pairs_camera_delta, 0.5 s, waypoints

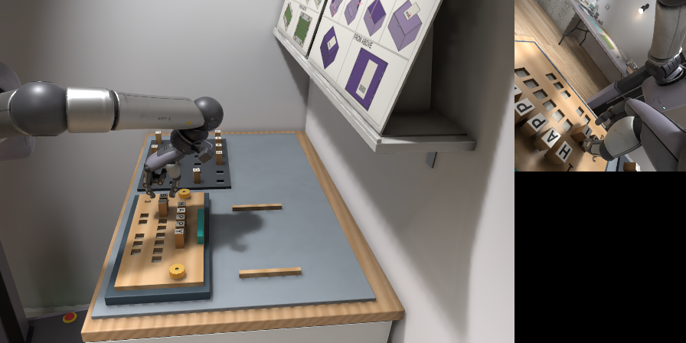R -205 47 882, -4 88 47, -99 2 -13, 16, tips 13 19 104, 13 60 106, 5 36 62, -9 34 55. Base. Camera 552, 3 -88 -47

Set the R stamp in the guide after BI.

position x=+7 y=-77 z=+143 rotation rx=-1.3 ry=+30.2 rz=+15.7 grip=+1 thumb thumb_x=+0 thumb_y=+0 thumb_z=+0 index index_x=+0 index_y=+0 index_z=+0 middle middle_x=+0 middle_y=+0 middle_z=+0 ring ring_x=+0 ring_y=+0 ring_z=+0 | base forward=+0 left=+0 turn_left=+0.0
